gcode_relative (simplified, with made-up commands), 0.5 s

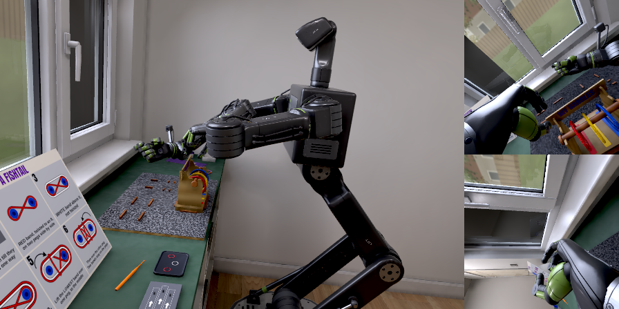R 605 -33 211, -2 89 46, 91 21 -36, 11, tips 17 28 106, 18 65 108, 7 43 74, -10 40 66, -21 39 59. L 419 62 214, 26 -5 -96, -96 5 -26, 24, tips 15 -27 124, 24 -66 125, 6 -66 125, -10 -40 66, -21 -39 59. Base. Camera 285 1239 515, 1 -97 -24, -99 -3 10

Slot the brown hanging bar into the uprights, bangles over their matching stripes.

T1 G91 G1 X-0.1 Y0.7 Z0.1 A0.0 B0.0 C0.0 S11.2
T2 G91 G1 X30.3 Y56.2 Z35.8 A0.0 B0.0 C0.0 S23.6
